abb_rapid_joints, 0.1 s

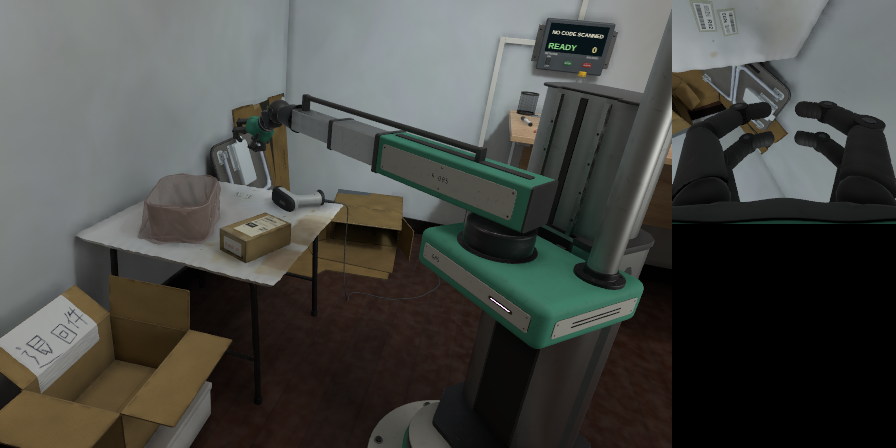R joints 77 161 161 0 -35 -49, 272 -980 688, 18 -80 -57, 82 -20 54, 23, tips 18 -20 131, 18 19 131, -18 19 131, -18 -19 131. Torso joints 498. Camera 794 636 1143, -45 -80 -41, -89 46 8
MoveAbsJ [77.2,161.4,161.4,0.2,-34.7,-48.8], vmax, fine, tool0;
g_MoveTo 22.7;
Set_thumb [18.4,-19.6,131.1];
Set_index [18.4,19.1,130.6];
Set_middle [-18.4,19.1,130.6];
Set_ring [-18.4,-19.1,130.6];
Set_torso [498.3];

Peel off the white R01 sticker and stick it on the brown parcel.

MoveAbsJ [77.2,160.2,160.2,0.2,-33.8,-48.8], vmax, fine, tool0;
g_MoveTo 23.0;
Set_thumb [18.4,-19.5,131.1];
Set_index [18.4,19.5,130.6];
Set_middle [-18.4,19.5,130.6];
Set_ring [-18.4,-19.5,130.6];
Set_torso [470.4];
